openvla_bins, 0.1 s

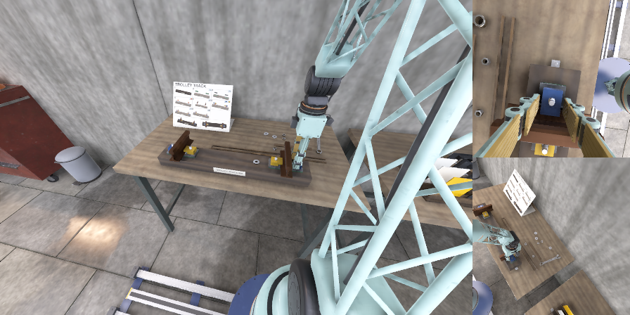R 273 11 723, 0 75 66, -19 65 -73, 51. Base. Head -20 42. Camera 597, 0 -75 -66

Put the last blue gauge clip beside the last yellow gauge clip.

128 122 124 128 128 128 74 128 128 128 128 128
